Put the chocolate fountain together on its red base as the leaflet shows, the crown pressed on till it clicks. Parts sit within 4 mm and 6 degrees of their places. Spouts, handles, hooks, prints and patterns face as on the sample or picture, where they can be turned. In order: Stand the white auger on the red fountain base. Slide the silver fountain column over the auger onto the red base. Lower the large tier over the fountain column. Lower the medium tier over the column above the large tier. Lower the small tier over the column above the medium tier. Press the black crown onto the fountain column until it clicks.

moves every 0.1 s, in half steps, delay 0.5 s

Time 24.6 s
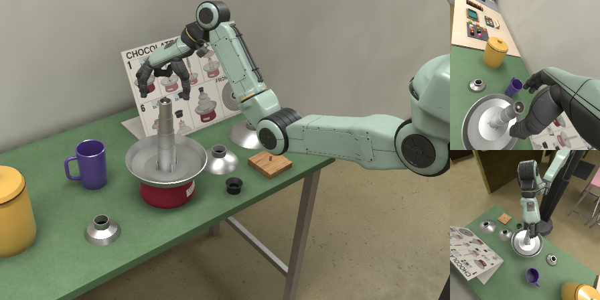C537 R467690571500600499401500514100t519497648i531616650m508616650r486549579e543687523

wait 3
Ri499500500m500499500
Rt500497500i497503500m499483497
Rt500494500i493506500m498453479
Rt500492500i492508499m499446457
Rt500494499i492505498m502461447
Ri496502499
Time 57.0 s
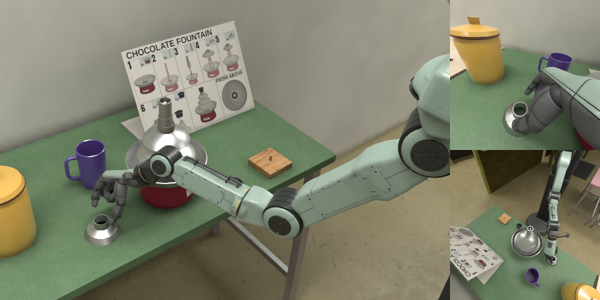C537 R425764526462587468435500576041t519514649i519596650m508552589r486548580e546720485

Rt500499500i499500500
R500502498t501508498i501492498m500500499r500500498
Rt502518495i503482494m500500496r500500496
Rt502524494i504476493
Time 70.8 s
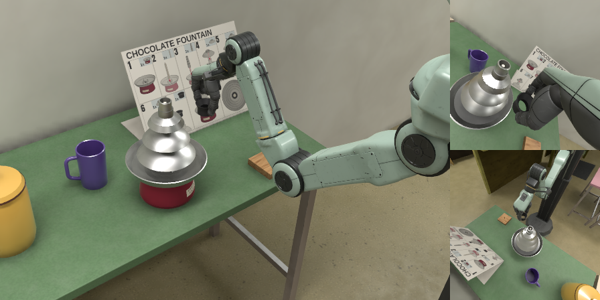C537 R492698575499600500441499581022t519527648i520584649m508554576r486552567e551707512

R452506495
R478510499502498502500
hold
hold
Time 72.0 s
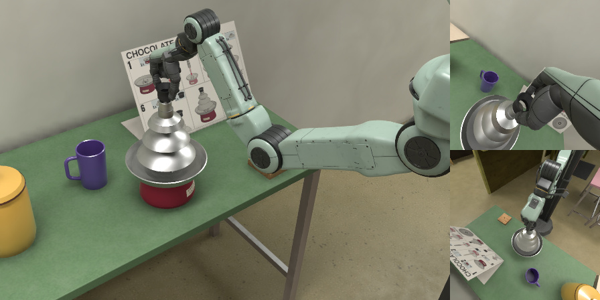C537 R467688571498600500435499576022t519527648i520584649m508554576r486552567e537693512

R500512500
R500512498
R500510500
R500510500
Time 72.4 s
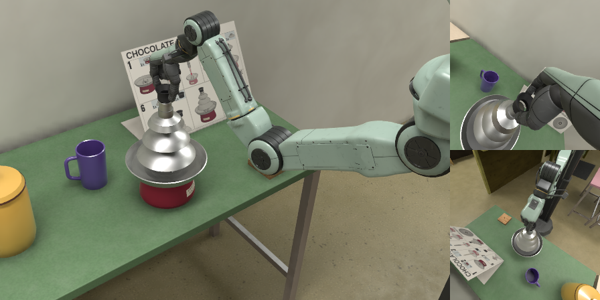C537 R467690572498600500435499576022t519527648i520584649m508554576r486552567e538694512

R500510500
R500510500
R500512500
hold
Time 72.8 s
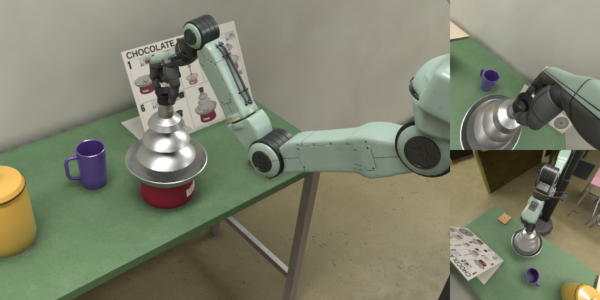C537 R467693572498600500435499576022t519527648i520584649m508554576r486552567e538695511

R500500500
hold
hold
hold
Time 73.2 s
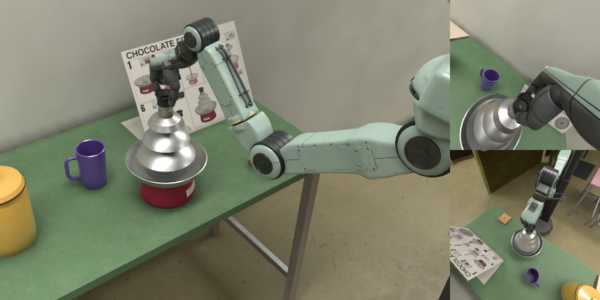C537 R467694572498600501435498576022t519527648i520584649m508554576r486552567e539696511

hold
hold
R500504500
R500508500
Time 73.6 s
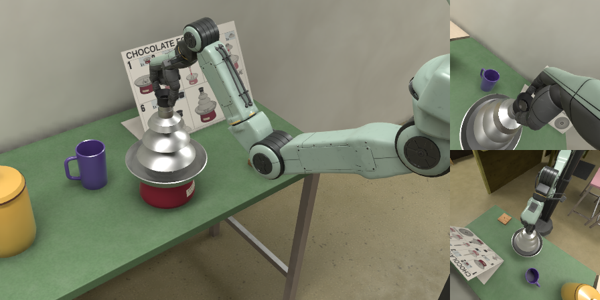C537 R467694572498600500435499576022t519527648i520584649m508554576r486552567e539696511

R500512500
R500516500
R500522500
R500526500
R500526502
hold
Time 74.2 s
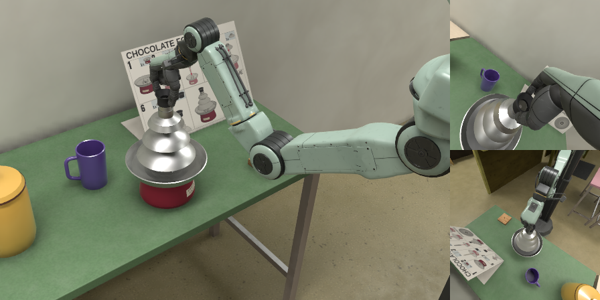C537 R467694571498600500435498576022t519527648i520584649m508554576r486552567e539696511

R500506498
R500506498t505539487i507462486
hold
Rt504534489i506465488
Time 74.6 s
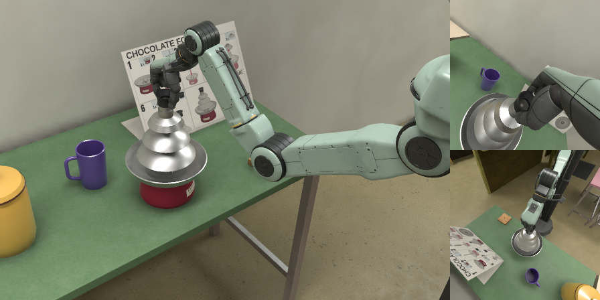C537 R467697571498600500435499576022t519527648i520584649m508554576r486552567e540698510

R500504500t502516496i503484496
R500502500t499500500i500500499
R500500500t500499500i500501500
hold
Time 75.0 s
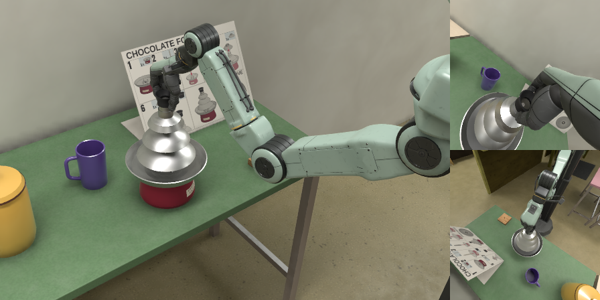C537 R467697571498600500435498576022t519527648i520584649m508554576r486552567e540698510

R500498500t500500499i500500501
R500494500t500499500i500501500
R500492500t500494500i500505500m500500502r500499502
R500492500t500490501i500511500m500499507r500498506
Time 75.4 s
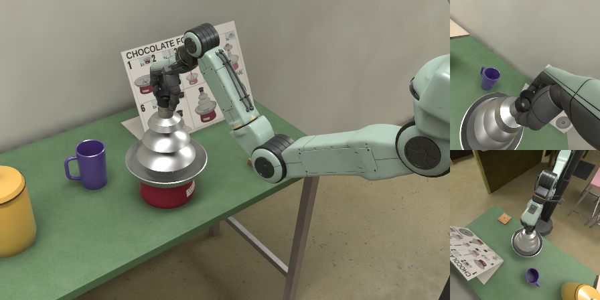C537 R467697571498600500435499576026t519525648i520586649m508554576r486552567e540698510

R500488500t501491500i500511500r500499506
R500482500i500506500m500500507r500499507
R500470500t500499500i500501500m500500507r500499506
R502460500r500498505
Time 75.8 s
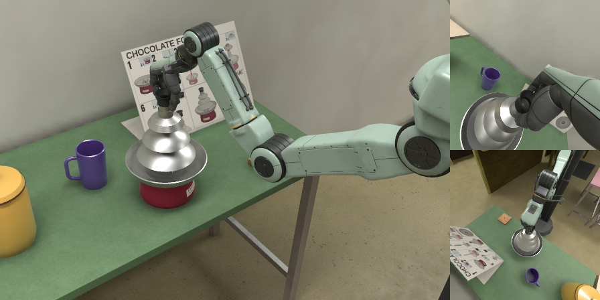C537 R467696571498600500435499576031t519521648i520590650m508554577r486551569e540698510

R502460500
R502470500m500500501
R500484500r500500501
R500494500
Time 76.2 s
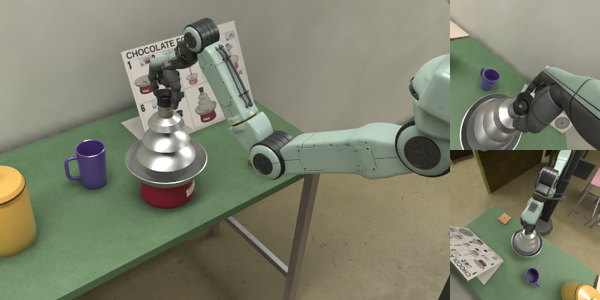C537 R467691572498600500435499576042t519514648i520598650m508553587r486549578e538695511

hold
hold
Rt500503500i500498500m500500501
Rt500506500i500494500
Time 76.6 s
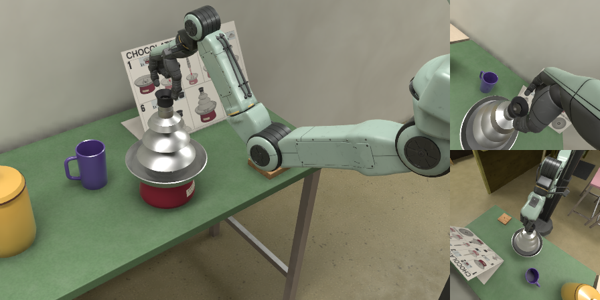C537 R467686572498600500435499576041t519515649i520597650m508553589r486548579e537691513

R500502500t500509500i500491500
R500504500t500510500i500490500
R500504500t500501500i500499500
R500506500t501511498i501488498m500500498r500500498
R500510498t501500500i500498500m499500500r501500500
R500512498t500502500i500497500r500500501
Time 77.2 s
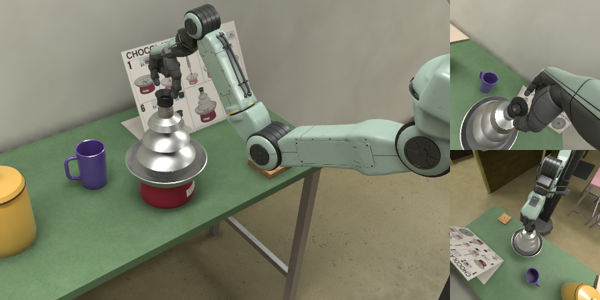C537 R467686572498600500435499576033t519520649i520592650m508553590r486548580e537691513

R500512500t500503500i500497500r500500501
R500516500m500500498r500500498
R500520500
R500526500m500500497r500500497
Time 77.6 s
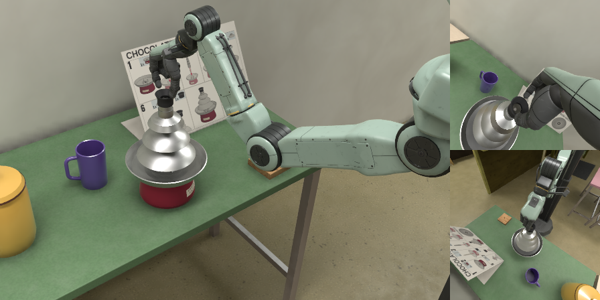C537 R467687572498600500435499576020t520529648i520583649m508552589r486548579e537692512

R500530502
R500536502
R500540502
R498544502m500500499
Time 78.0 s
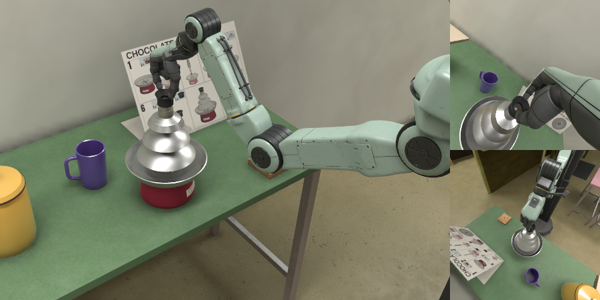C537 R468687571497600501435497576019t520529648i520584650m508552588r487548578e537693512

R497546504t500502500i501494499r500501499
R495506505500500500500t500503500i501492499m500500499
R495506505498500498500t500504500i501491499m500500499r500500499
Rt500505499i501492498m500500499r500500499
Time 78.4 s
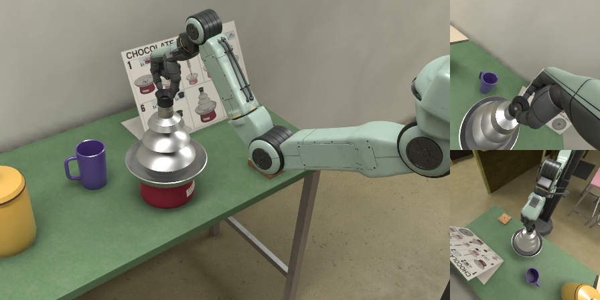C537 R468688571497600502435497576019t520530648i520584650m508552586r487548576e538693512

Rt501507499i501492498m500500499
Rt501508498i501491498r500500499
Rt501509498i501489498m500500499r500500499
Rt501510498i502488497m500500499r500500499
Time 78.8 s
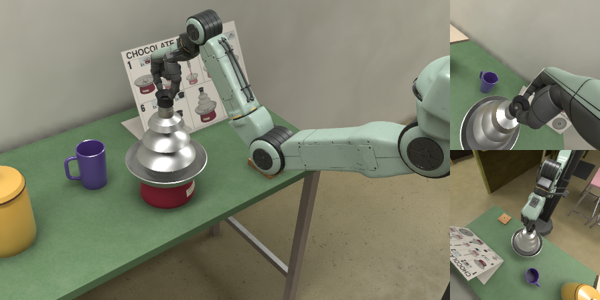C537 R467688571497600501435497576018t520531648i520583650m508552585r487549576e537693512

Rt501510498i502487497m500500498r500501498
R502506500
R502506498498502498500t501502500i501496499m500500501r500500501
R500504500t500488501i500510501m500501504r500499505
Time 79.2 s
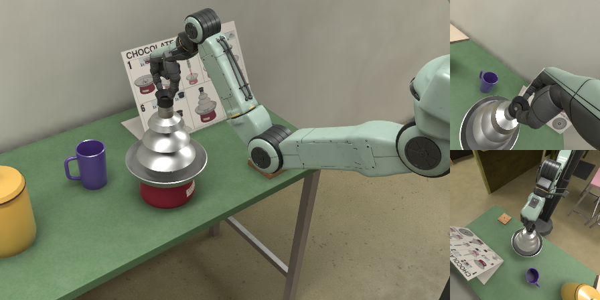C537 R467688571498600501435498576018t519531648i520583650m508552584r487549574e537693512

R500504500t500480501i499519501m500501505r500499506
R500502500t500478500i499520500m500501504r500499505
R500496500t500488500i499513499m500499504
R500492500t500496500i500503500m500499503
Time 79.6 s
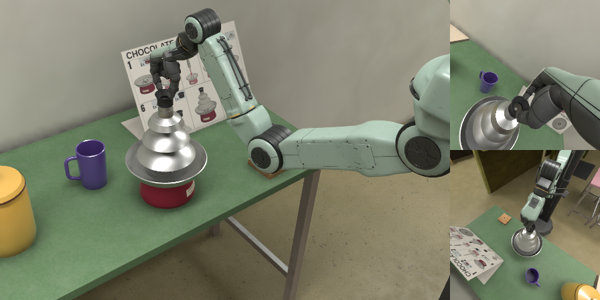C537 R468688572498600501435498576018t520531648i520583650m508552582r487550573e537693512

R500492500i500499500
R500492500t500501500
R500482500
R502468498502500502500
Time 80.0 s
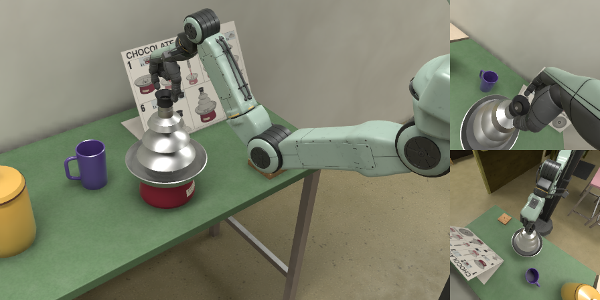C537 R468688572499600500436499577047t520511648i519602650m508553587r487548579e537692512

R509452491505500507500
R519442481509498509500
R533442470511500510500
R540454463509500509500
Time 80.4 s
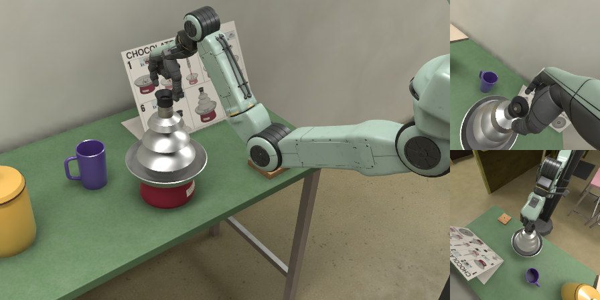C537 R468686572499600500436499577049t519510649i519602650m508552590r487548580e536691513

R535470469505500507500
R525484479503500505500
R512494490
hold
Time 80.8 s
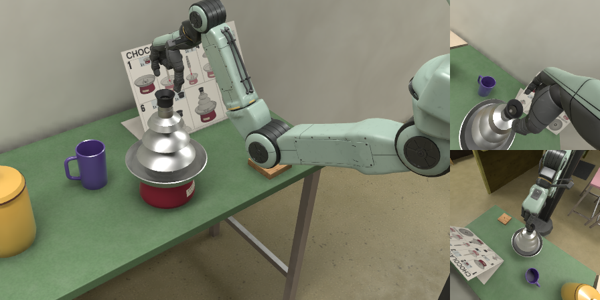C537 R470675569493600505436492576048t519510649i519602650m508552590r487548580e536690513

hold
hold
hold
hold
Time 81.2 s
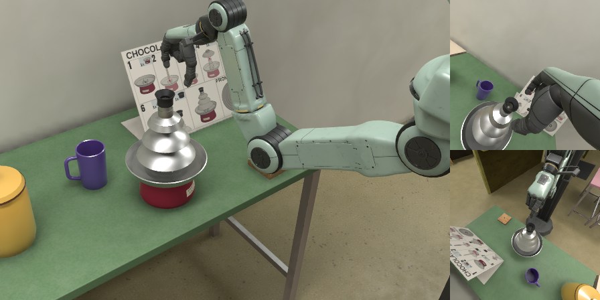C537 R477669563487599510437484576048t519510649i519602650m508552590r487548580e537693512

hold
hold
hold
hold
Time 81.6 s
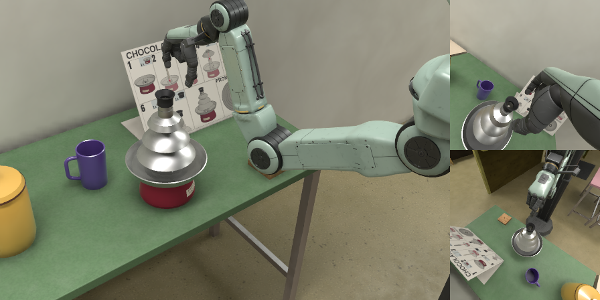C537 R477669563488599509436485576048t519510649i519602650m508552590r487548580e537693512

hold
hold
hold
hold
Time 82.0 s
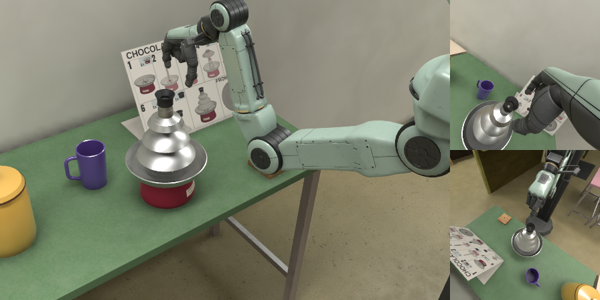C537 R477669563488599509436485576048t519510649i519602650m508552590r487548580e537693512

hold
hold
hold
hold
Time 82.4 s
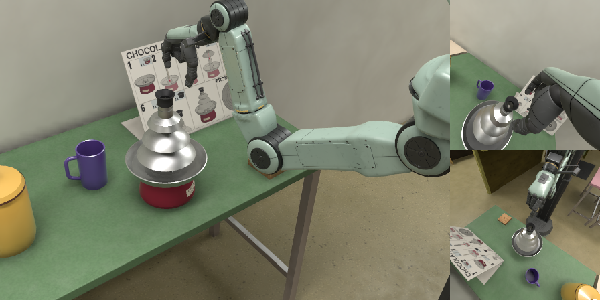C537 R477669563488599509436485576048t519510649i519602650m508552590r487548580e537693512

done
